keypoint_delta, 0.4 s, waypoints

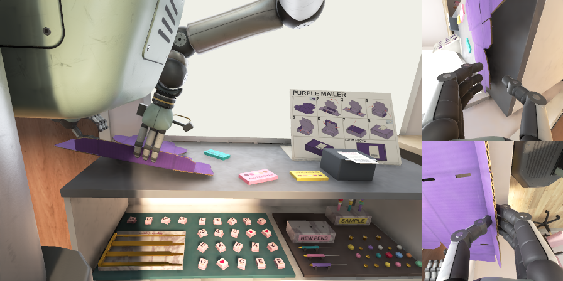R -173 220 601, -32 95 -1, 4 0 -100, 0, tips 0 -9 145, 23 4 146, 0 6 147, -23 8 146. L -420 224 827, 85 53 3, -53 85 -2, 36, tips 0 27 145, 23 -26 147, 0 -26 146, -23 -26 147. Base. Camera 1029, 1 28 96, 100 -4 0

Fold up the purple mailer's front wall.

R500500500500500504500500495t500524487i500486493m500484492r500486493 L521506517497505497502498504t500501500i500499500m500500501r500500500 B500500500
